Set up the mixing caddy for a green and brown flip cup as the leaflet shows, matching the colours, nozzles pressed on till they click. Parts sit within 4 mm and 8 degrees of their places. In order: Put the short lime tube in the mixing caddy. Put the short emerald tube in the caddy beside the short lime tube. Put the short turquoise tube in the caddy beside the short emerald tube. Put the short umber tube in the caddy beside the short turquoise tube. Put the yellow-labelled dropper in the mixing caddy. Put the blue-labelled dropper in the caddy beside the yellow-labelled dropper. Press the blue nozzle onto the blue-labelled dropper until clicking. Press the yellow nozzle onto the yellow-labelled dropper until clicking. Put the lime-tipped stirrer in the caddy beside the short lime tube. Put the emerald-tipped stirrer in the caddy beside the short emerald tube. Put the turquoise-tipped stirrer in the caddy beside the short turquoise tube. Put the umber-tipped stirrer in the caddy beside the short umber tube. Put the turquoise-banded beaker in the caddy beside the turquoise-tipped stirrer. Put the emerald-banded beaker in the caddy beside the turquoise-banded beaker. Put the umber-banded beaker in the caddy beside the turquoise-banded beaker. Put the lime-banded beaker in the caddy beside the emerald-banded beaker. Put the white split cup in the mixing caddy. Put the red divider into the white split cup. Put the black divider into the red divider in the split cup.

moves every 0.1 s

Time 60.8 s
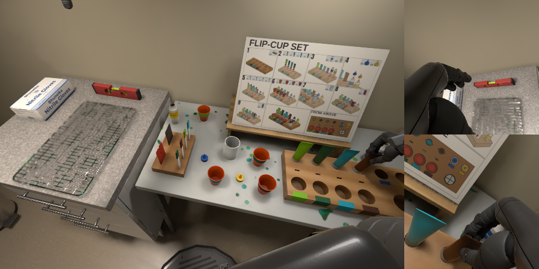C551 R636621329497600503528498596006t514534624i523554626m506556625r490543556l478542551e628565227 L435523364500600500529500404096t515512623i521394624m504394625r487393622l472396602e409524289 E483550

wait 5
R500500500
hold
hold
hold
Rt502512497i499492497m500496499
Rt500501500i500499500m500499500
Rt500499500i500501500m500501500
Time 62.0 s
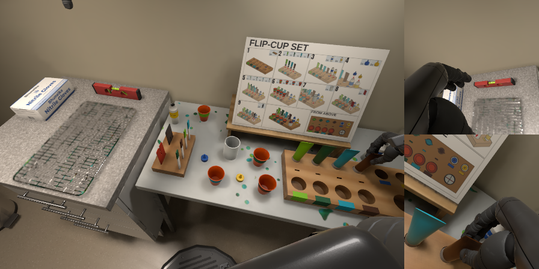C551 R636621330497600503528498596008t514532625i522555626m506557626r490543556l478542551e628565227 L435523364500600500529500404096t515512623i521394624m504394625r487393622l472396602e410524289 E483550

Rt500499500i500502500m500502500
Rt500499499m500503499
Rt500498500i499502500m500503500
Rt501493500i500509499m500507500r500498504l500500502
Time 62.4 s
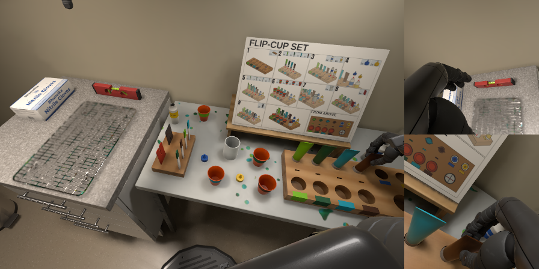C551 R636622329497600503528498596014t514530625i522558626m506560625r490543556l478542551e628565227 L435523364500600500529500404096t515512623i521394624m504394625r487393622l472396602e410524289 E483550

Rt501495500l500499503
Rt501499500i501506500r500498507l501498506
Ri501502500
R499493500i501500500r500500504l500500503
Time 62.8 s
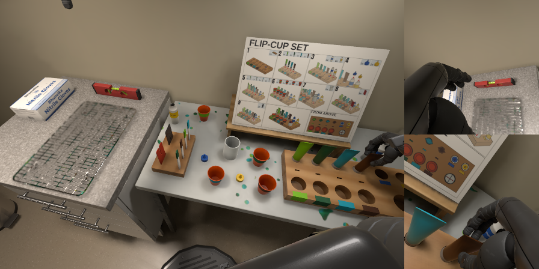C551 R636622329497600503528498596023t515527625i523565625m506565626r490540563l479539557e628565227 L435523364500600500529500404096t515512623i521394624m504394625r487393622l472396602e410524289 E483550

R499483500r500500502l500500502
R498472500r500500502
R498464500r500500502e501494499
R487466501500499500500t500495500i500505500m500505500l500500501e501496501
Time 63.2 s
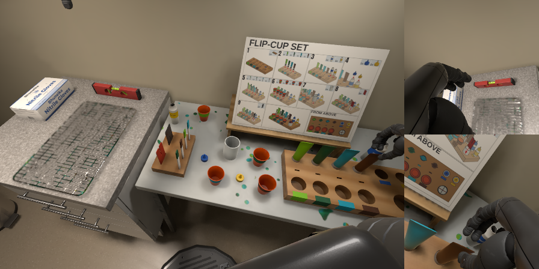C551 R636611329498600503528498596023t515528625i523566625m506566626r490540566l479539559e628563226 L435523364500600500529500404096t515512623i521394624m504394625r487393622l472396602e409524289 E483550

R467478503500498500500t500489500i500511500m500511500e502497504
R448490505t500486500i500515500m500515500e503497507
R439498506499498500500e504500515
R437499507499498500500e505501521
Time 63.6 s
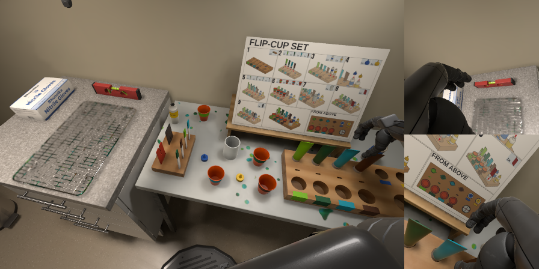C551 R617607331498600502525498597052t515514625i523581625m506581626r490541566l478540559e629562229 L435522364500600500529500404096t515512623i521394624m504394625r487393622l472396602e410523289 E483550

R436502507499497500500
R437502506
R437502506500498500500t500499500e507493540
R437501507500498500500e506492549
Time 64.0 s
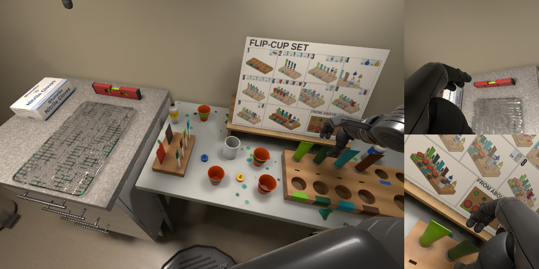C551 R592608334498600502522498597054t515513625i523581625m506582626r490541566l478540559e632560241 L435523364500600500529500404096t515512623i521394624m504394625r487393622l472396602e410524289 E483550

R437501508500497500500e503488558
R437502510e499480569
R437501512500498500500e491475578
R438502514499498500500
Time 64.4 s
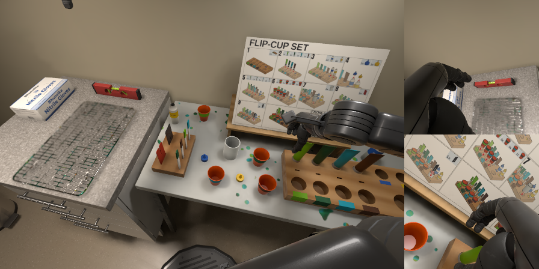C551 R568609338498600502519498598054t515512625i523581625m506582626r490541566l478540559e632553267 L435523364500600500529500404096t515512623i521394624m504394625r487393622l472396602e410524288 E483550

R439501517499498500500
R440501519499498500500
R441501521500498500500
R442501523500498500500e448480565
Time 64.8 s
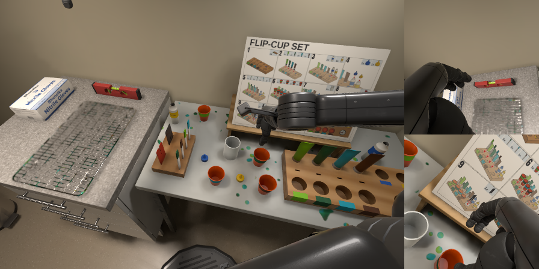C551 R546610346499600501517499599054t515512625i523581625m506582626r490541566l478540559e619543298 L435523364500600500529500404096t515512623i521394624m504394625r487393622l472396602e410523288 E483550

R442501525500497500500e447482556
R443500527e446486548
R445500529500498500500e447494540
R446500531501498500500e447496534
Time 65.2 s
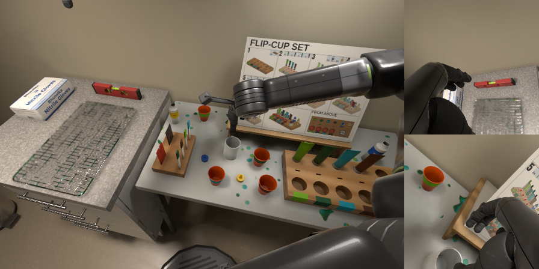C551 R524611357499600500514500599054t515512625i523581625m506582626r490541566l478540559e598537318 L435523364500600500529500404096t515512623i521394624m504394625r487393622l472396602e410523288 E483550

R448502533501497500500e448497528
R448501535
R450500535500498500500
R449500536500498500500
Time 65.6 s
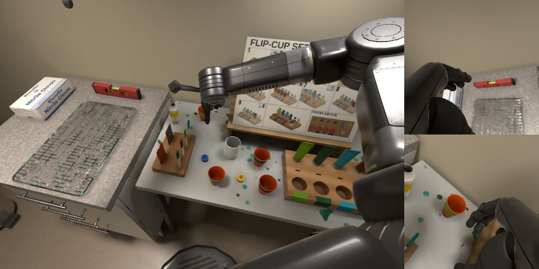C551 R504612371499600500511500599054t515512625i523581625m506582626r490541566l478540559e577537328 L436523364500600500529500404096t515512623i521394624m504394625r487393622l472396602e410523288 E483550

R450500537500498500500
R450501536501498500500e446509510
R451501536501497500500e445510506
R451500536e443511502
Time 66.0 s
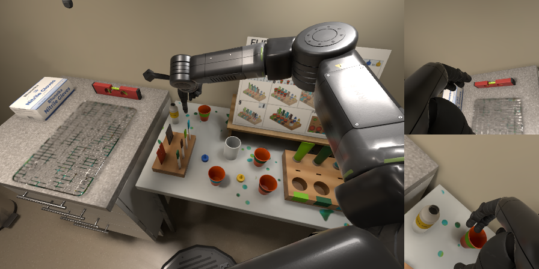C551 R484613386500600499508501600054t515512625i523581625m506582626r490541566l478540559e556541332 L436523364500600500529500404096t515512623i521394624m504394625r487393622l472396602e411523288 E483550

R453500535501498500500
R462504529501498500500
R476511518
R491512509
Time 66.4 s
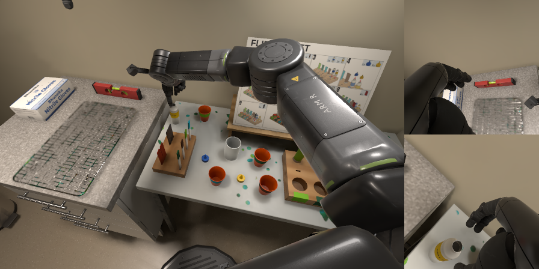C551 R471616395500600499506501600054t515512625i523581625m506582626r490541566l478540559e537547331 L436523364500600500529500404096t515512623i521394624m504394625r487393622l472396602e411524288 E483550

R499506503
hold
hold
hold
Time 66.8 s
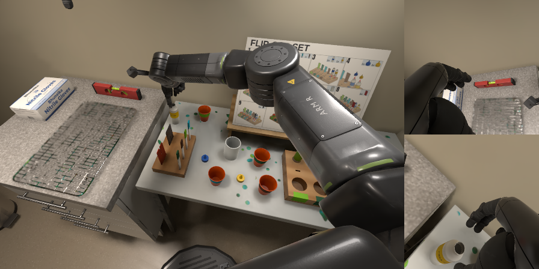C551 R471617396500600500506500600054t515512625i523581625m506582626r490541566l478540559e536549331 L436523364500600500529500404096t515512623i521394624m504394625r487393622l472396602e410524288 E483550

hold
hold
hold
R502498499
hold
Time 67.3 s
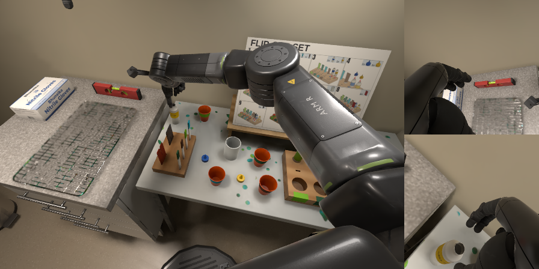C551 R471617396500600500506500600054t515512625i523581625m506582626r490541566l478540559e536549331 L436523364500600500529500404096t515512623i521394624m504394625r487393622l472396602e411524288 E483550

hold
hold
R500507498
R501516498
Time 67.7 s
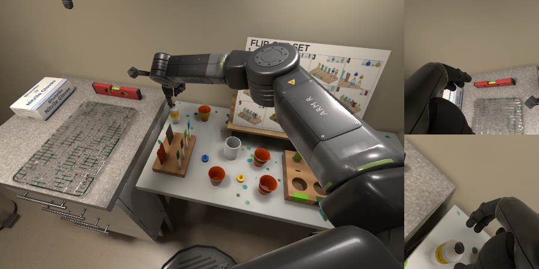C551 R471619396500600500506500600054t515512625i523581625m506582626r490541566l478540559e536549331 L436523364500600500529500404096t515512623i521394624m504394625r487393622l472396602e410524288 E483550

R501525498
R501526499
R500525499
R501520499e492511498
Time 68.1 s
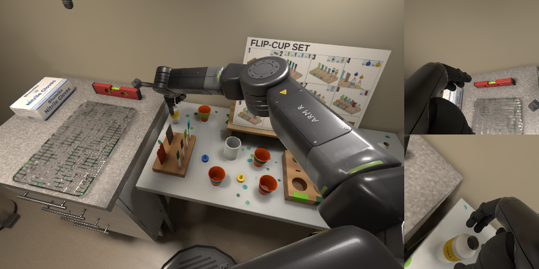C551 R471629396500600500506500600054t515512625i523581625m506582626r490541566l478540559e534555330 L436523364500600500529500404096t515512623i521394624m504394625r487393622l472396602e411524288 E483550

R500511498
hold
hold
R501499499t500503500i500497500m500497500
Rt500505500i500495500m500495500
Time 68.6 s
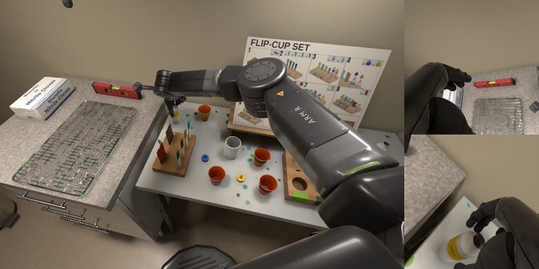C551 R471631396500600500506500600053t515513625i523581625m506581626r490541566l478540559e533556330 L436523364500600500529500404096t515512623i521394624m504394625r487393622l472396602e411523288 E483550

Ri500495500m500495500
Rt500504500i500495500m500494500
Rt500504500i500495500m500494500
Rt500504500i500495500m500494500
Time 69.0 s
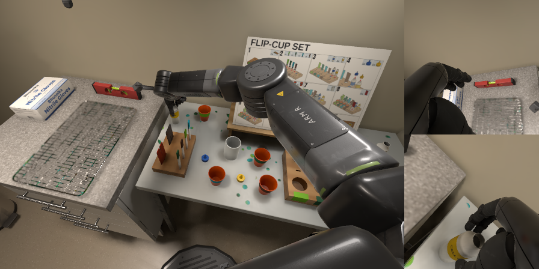C551 R471631396500600500506500600040t515518625i523574625m506573626r490541566l478540559e533556330 L436523364500600500529500404096t515512623i521394624m504394625r487393622l472396602e411523288 E483550

Rt500505500i500495500m500494500
Rt500505500i500495500m500494500
Rt500505500i500495500m500494500
Rt500505499i500499500m500498499
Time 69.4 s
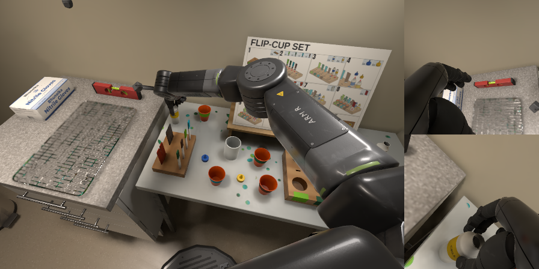C551 R471631396500600500506500600032t515521625i524569626m506568626r490541566l478540559e533556330 L436523364500600500529500404096t515512623i521394624m504394625r487393622l472396602e411523288 E483550

Rt501514497i499495499m500495498r500500498l501500498
Rt502522494i499491498m500491496r500500497
Rt502524493i499489497m500488495l501500497
Rt502524493i499487496m499486495r500500497
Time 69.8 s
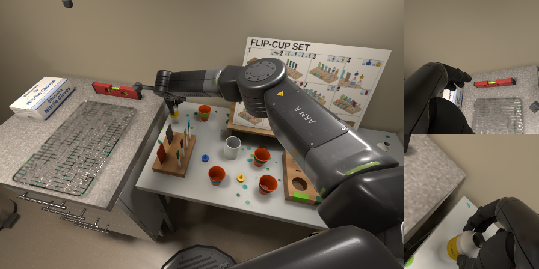C551 R471631396500600500506500600029t515524624i524569626m506568626r490540564l479540557e533556330 L436523364500600500529500404096t515512623i521394624m504394625r487393622l472396602e411523288 E483550

R501497499r500500497l500500498
R501489499r500500497l500500498
R501478497i498488497m500488495r500500497l500500498
R502466487t501517496i498492498m501491497l500501498
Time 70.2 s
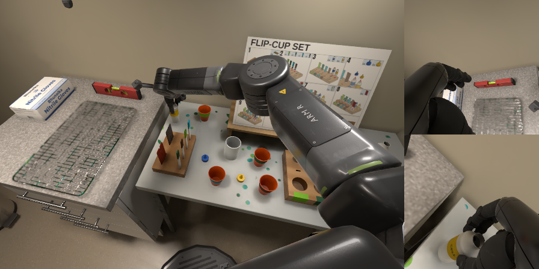C551 R471627396500600500506500600028t516524624i524568625m505567625r491540560l479540554e535554330 L436523364500600500529500404096t515512623i521394624m504394625r487393622l472396602e411523288 E483550

R504458476r500501497l500501498
R507454468t500519495i499491498l500501498e525465504
R507453463t501521494i499490497m499489496l500501498e523464502 Le500499499
R507453461t501524493i499488497m499488495r499501499e521464499
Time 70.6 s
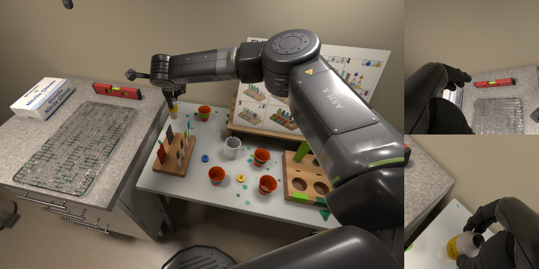C551 R473611385499600501506499600029t515523625i524568625m506567626r491541557l478541552e544541332 L436523364500600500529500404096t515512623i521394624m504394625r487393622l472396602e410523288 E483550

R507454461499500499500l500501499
R507454463t501524493r499501499
R506458466r500501499
R505467473
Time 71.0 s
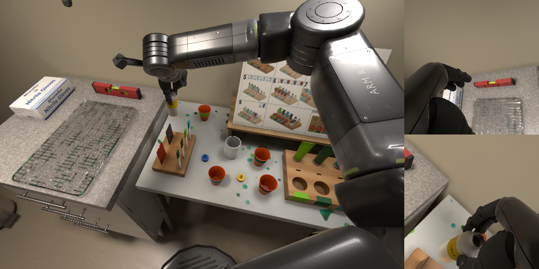C551 R476594371500600501506499600028t515524625i524568625m506567625r490542556l478542551e551529330 L436522364500600500529500404096t515512623i521394624m504394625r487393622l472396602e410523288 E483550

R503477481
R502488489
R501495495
hold
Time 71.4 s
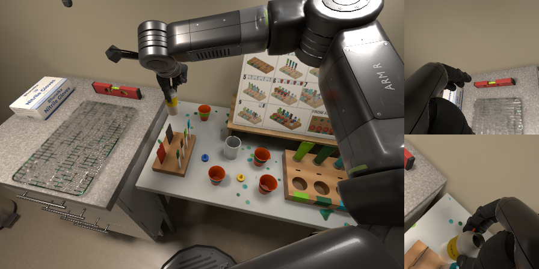C551 R476588366500600500506500600028t515524625i524568625m506567625r490543556l478542551e553526330 L436522364500600500529500404096t515512623i521394624m504394625r487393622l472396602e410523288 E483550

hold
hold
hold
R499498498
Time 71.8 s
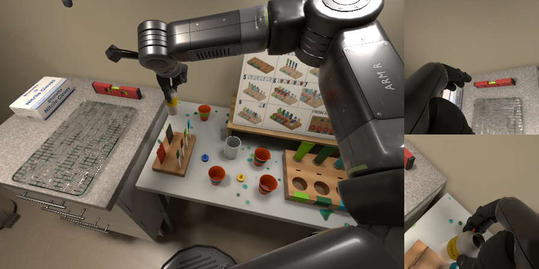C551 R476588366500600500506500600028t515524625i524568625m506567625r490543556l478542551e553526330 L436522364500600500529500404096t515512623i521394624m504394625r487393622l472396602e410523288 E483550

hold
hold
hold
B500500499
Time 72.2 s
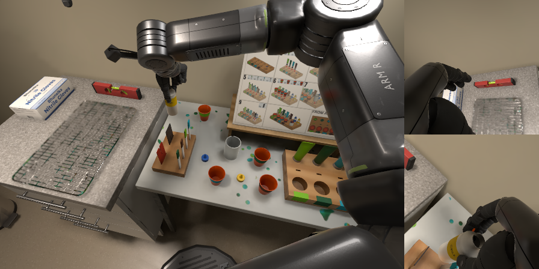C551 R476588366500600500506500600028t515524625i524568625m506567625r490543556l478542551e553526330 L436522364500600500529500404096t515512623i521394624m504394625r487393622l472396602e410523288 E483550

B500500492
B500500479
B500500464
B500500450
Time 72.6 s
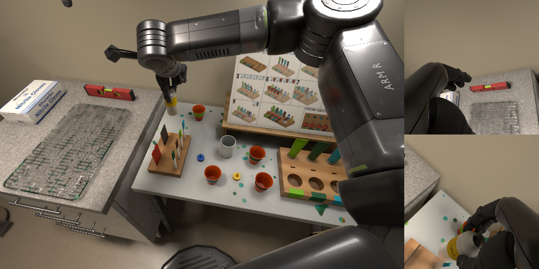C551 R476588366500600500506500600028t515524625i524568625m506567625r490543556l478542551e553526330 L436522364500600500529500404096t515512623i521394624m504394625r487393622l472396602e411523288 E483550

B500499438
B499499430
Rt501521494i498490497m500490496 B499500424
Rt501517496i498491498m500491497 B499500423
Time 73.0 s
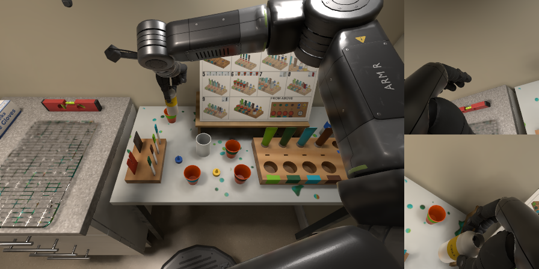C551 R476588366500600500506500600029t515524625i524568625m506567626r490543556l478542551e552526329 L436522364500600500529500404096t515512623i521394624m504394625r487393622l472396602e410523287 E483550

B500500424
B500499430
B500500438
B499500452
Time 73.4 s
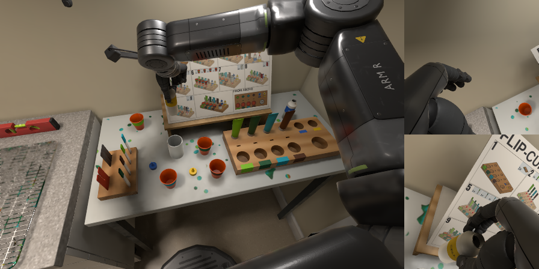C551 R476588366500600500506500600029t515523625i524568626m506567626r490543556l478542551e552526329 L436522364500600500529500404096t515512623i521394624m504394625r487393622l472396602e410523288 E483550

B499500465
B500499481
hold
hold
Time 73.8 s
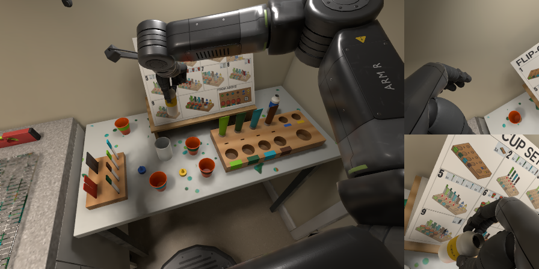C551 R476587366500600500506500600029t515523625i524568626m506567626r490543556l478542551e552526330 L436522364500600500529500404096t515512623i521394624m504394625r487393622l472396602e410523288 E483550

hold
hold
hold
hold
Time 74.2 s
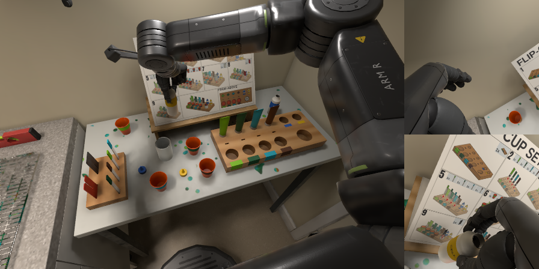C551 R476588366500600500506500600029t515523625i524568626m506567626r490543556l478542551e553526330 L436522364500600500529500404096t515512623i521394624m504394625r487393622l472396602e411523288 E483550

hold
hold
R504490501500499500500
R511484504500497500500
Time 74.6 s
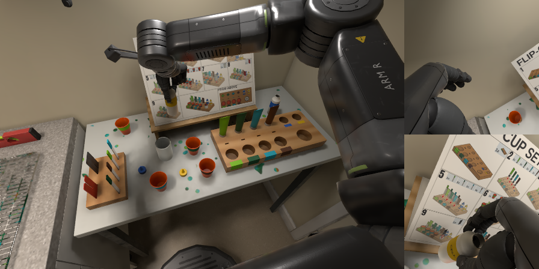C551 R476587366500600500505500600029t515523625i524568626m506567626r490543556l478542551e553526329 L436522364500600500529500404096t515512623i521394624m504394625r487393622l472396602e411523288 E483550

R527486511500495500500
R543496518500494500500
R554502524500493500500e551505494
R557504526500493500500
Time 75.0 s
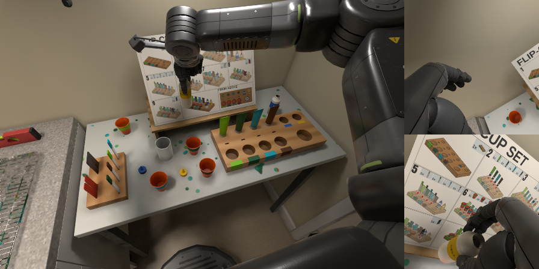C551 R491584373501600500498500600029t515523625i524568626m506567626r490543556l478542551e568526328 L436522364500600500529500404096t515512623i521394624m504394625r487393622l472396602e411523288 E483550

R556504525500493501500
R555505524500493500500t501520495i498490497
R556504523500492500500t501522494i498488497m500489496e543510485
R556504522501492500500t501525493m500488496
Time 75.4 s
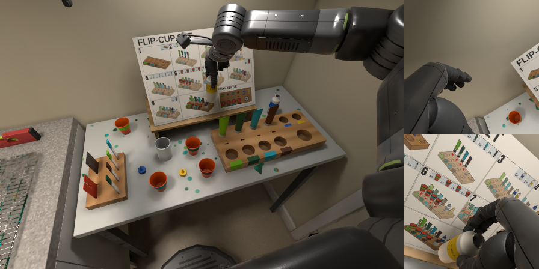C551 R512587383500600499488501599029t515523625i523568625m506567626r490543556l478542551e586530323 L436522364500600500529500404096t515512623i521394624m504394625r487393622l472396602e410523288 E483550

R558504520501493500500
R558505517500493500500i498487496
R559505514500493500500t502524493
R559504512500492500500e531509478
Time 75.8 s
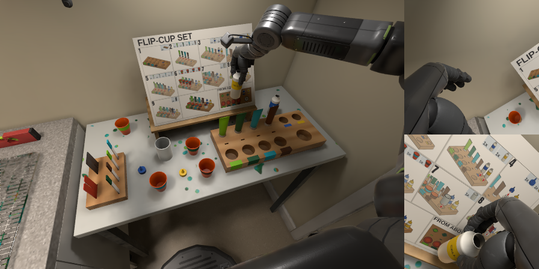C551 R535589390500600500478500598029t515523625i523568625m506567626r490543556l478542551e601535315 L436522364500600500529500404096t515512623i521394624m504394625r487393622l472396602e410523288 E483550

R559504509501492500500
R560504507501493500500
R560504503500493500500
R560504501500493500500
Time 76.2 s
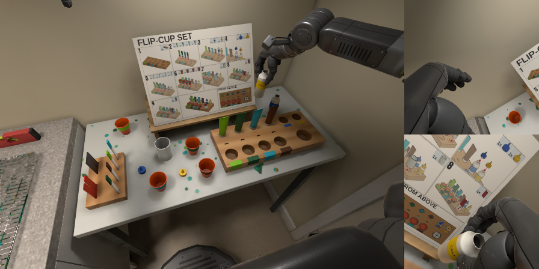C551 R558591394500600500468500595029t515523625i523568625m506567626r490543556l478542551e612539306 L435522364500600500529500404096t515512623i521394624m504394625r487393622l472396602e410523288 E483550

R561504500500492500500
R561505499500492500500
R560505498500492500500
R559508498501492499500e508505488
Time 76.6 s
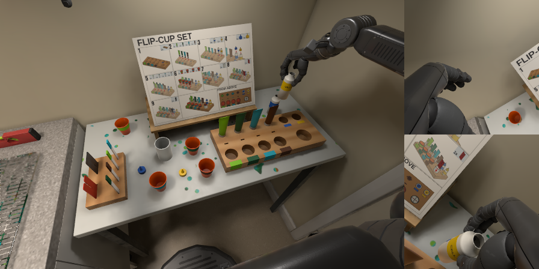C551 R582594394499600500458500591029t515523625i523568625m506567626r490543556l478542551e618544299 L435522364500600500529500404096t515512623i521394624m504394625r487393622l472396602e410523288 E483550

R554517498501492499500e505505493
R548529499500493499500
R534541499500493500500
R520546499500493500500
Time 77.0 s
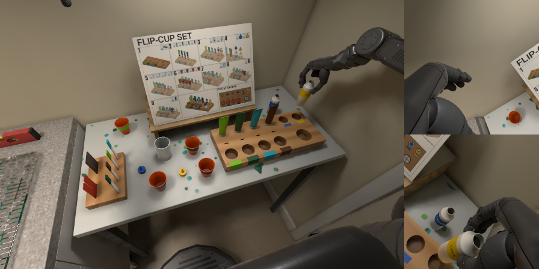C551 R601604394500600500450500586029t515523625i523568625m506567626r490543556l478542551e619546297 L435522364500600500529500404096t515512623i521394624m504394625r487393622l472396602e409523288 E483550

R508540498501494499500
R502528498501496499500
R499514498
hold
